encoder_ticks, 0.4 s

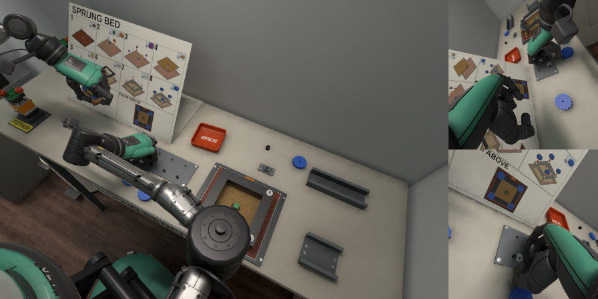R joints 85 -6 -92 95 42 -97 100, 392 182 9, 0 0 -100, 100 -1 0, 14, tips 17 27 106, 17 67 107, 6 43 74, -10 40 66, -21 39 60. L joints 105 96 -91 112 118 -70 -48, 403 355 110, 0 0 -100, -49 87 0, 14, tips 17 -26 107, 17 -68 107, 7 -43 74, -10 -41 66, -22 -39 59. Torso joints 250. Base. Camera 257 -211 603, 45 34 -83, 65 -76 4
3020,1975,996,3129,2529,941,3182,14,17,27,106,17,67,107,6,43,74,-10,40,66,-21,39,60,3238,3140,1010,3322,3394,1248,1503,14,17,-26,107,17,-68,107,7,-43,74,-10,-41,66,-22,-39,59,250,0,0,2048

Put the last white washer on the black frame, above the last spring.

3018,1972,978,3122,2527,955,3193,14,17,27,106,17,67,107,6,43,74,-10,40,66,-21,39,59,3238,3141,1010,3322,3394,1248,1503,15,17,-26,107,17,-68,107,7,-43,75,-10,-41,66,-21,-39,59,250,0,0,2048
